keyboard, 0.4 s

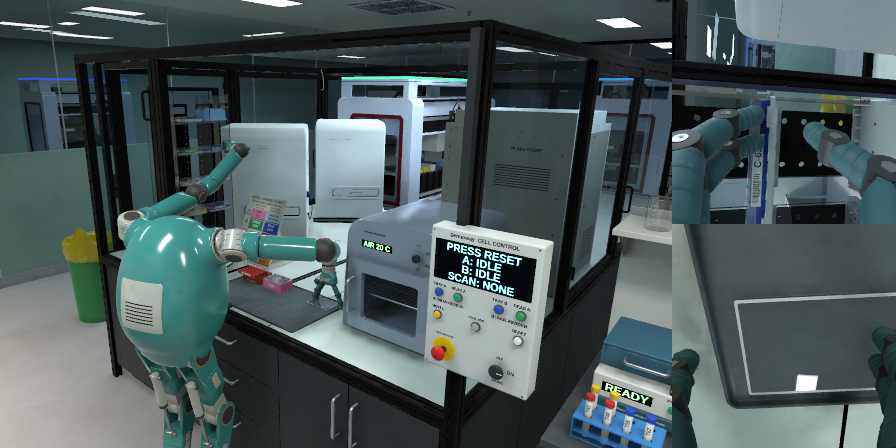R -26 912 2031, -1 100 0, -76 -1 65, 126, tips 0 -76 145, 12 75 146, -12 75 146. L -552 311 2518, -48 13 87, 11 99 -9, 30, tips 0 24 145, 12 -23 147, -12 -23 146. Base. Camera 938, 0 26 96, 100 -1 0

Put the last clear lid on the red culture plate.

R> a6 r3 w5 L> d11 r8 s25 x1
